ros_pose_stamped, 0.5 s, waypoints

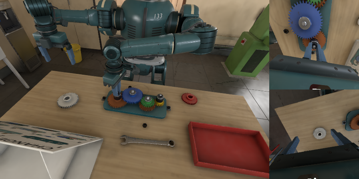R 366 -347 182, 0 0 -100, -1 100 0, 110. L 415 -80 77, 0 0 -100, 97 -25 0, 16. Base. Camera 822 56 502, -71 -10 -69, -16 99 3
right_pose: {position: {x: 0.3664, y: -0.3469, z: 0.1815}, orientation: {x: 0.004, y: -1.000, z: 0.002, w: 0.002}}
right_gripper: {position: 0.1100}
left_pose: {position: {x: 0.4146, y: -0.0803, z: 0.0767}, orientation: {x: -0.792, y: -0.611, z: 0.001, w: 0.000}}
left_gripper: {position: 0.0159}
base: {forward: 0.0000, left: 0.0000, turn_left: 0.000}

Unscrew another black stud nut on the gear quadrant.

right_pose: {position: {x: 0.3660, y: -0.3469, z: 0.1819}, orientation: {x: 0.004, y: -1.000, z: 0.002, w: 0.002}}
left_pose: {position: {x: 0.4142, y: -0.0808, z: 0.0766}, orientation: {x: -0.745, y: -0.667, z: 0.001, w: 0.004}}
left_gripper: {position: 0.0309}
base: {forward: -0.0002, left: 0.0001, turn_left: 0.000}
